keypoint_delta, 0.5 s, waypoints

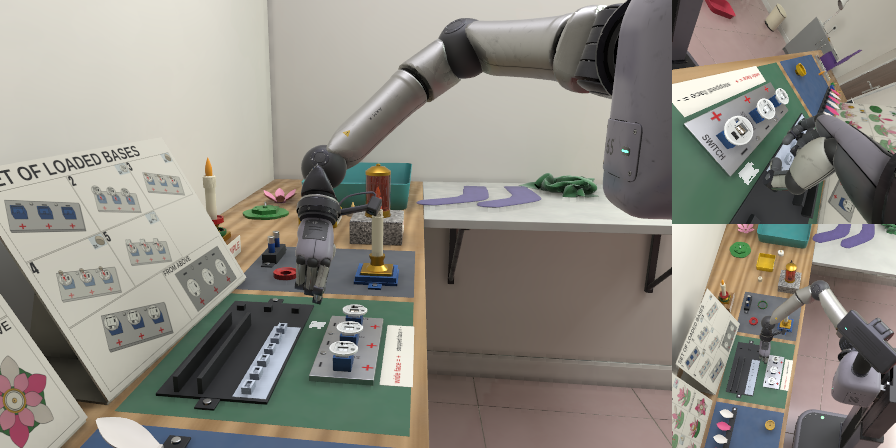R -28 300 732, -7 100 3, -8 2 -100, 13, tips 14 21 91, 15 58 92, 6 37 62, -8 34 55. Base. Camera 353, 0 25 97, 100 1 0

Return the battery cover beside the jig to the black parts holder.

R482529530523501494512499496t500500500i500501500m500500499r500500499
